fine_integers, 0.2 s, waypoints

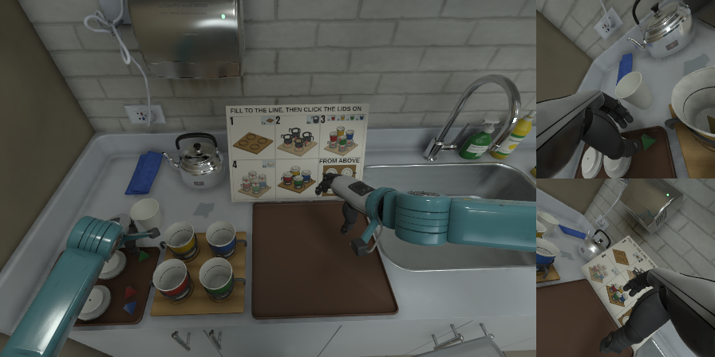R 409 -231 202, 26 6 -97, 95 20 26, 88, tips 15 -5 124, 24 98 125, 6 98 125. L 498 250 69, 0 0 -100, -95 -32 0, 31, tips 15 -24 124, 24 -70 126, 7 -70 125. Base. Head -12 47. Camera 97 -17 677, 67 -14 -73, -21 -98 0
40857,-23141,20217,18685,22974,3080,8775,1514,-470,12423,2429,9798,12530,612,9812,12523,49796,24978,6909,-25510,18331,6,3118,1492,-2372,12449,2403,-6979,12579,679,-7000,12547,0,0,0,-2097,8202

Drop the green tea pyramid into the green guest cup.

40860,-23136,20224,18629,23043,3030,8715,1521,-461,12426,2425,9818,12526,607,9832,12522,49768,24902,6890,-25466,18353,-15,3039,1516,-2367,12449,2400,-6986,12577,676,-7007,12544,-22,17,0,-2076,8043
